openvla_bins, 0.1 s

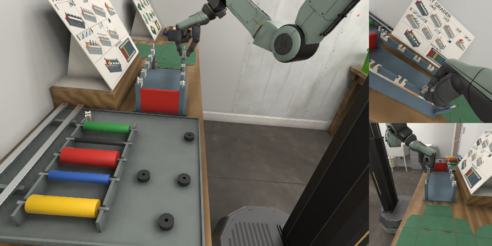R -1 -294 935, -15 82 56, -98 -18 -1, 1, tips 20 41 148, 22 67 150, 8 54 76, -14 51 68. Base. Camera 1268, 8 -83 -55

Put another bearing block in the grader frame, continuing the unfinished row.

128 129 129 128 129 127 0 128 128 128 128 128 128 128 128 128 128 128 128 128 128 128
